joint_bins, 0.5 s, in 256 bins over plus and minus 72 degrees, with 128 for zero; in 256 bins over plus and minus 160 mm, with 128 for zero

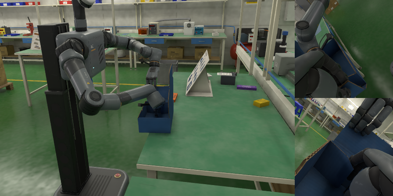R joints 32 42 -54 105 96 -42 -56, 455 41 812, 0 40 -92, -2 92 40, 48, tips 17 16 123, 27 80 125, 6 81 125, -16 81 121. L joints 29 76 -40 136 93 -59 -35, 400 131 920, 1 2 -100, 2 100 2, 0, tips 16 -39 122, 24 -54 124, 6 -54 123, -13 -52 120. Torso joints 661. Base. Camera 665 -1320 1413, -18 92 -35, 98 19 -2

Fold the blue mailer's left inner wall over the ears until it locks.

128 128 128 129 127 128 129 87 129 136 127 128 122 128 128 123 128 128 127 128 159 97 101 124 98 93 167 0 128 128 128 128 128 128 128 128 128 128 128 128 128 128 128 128
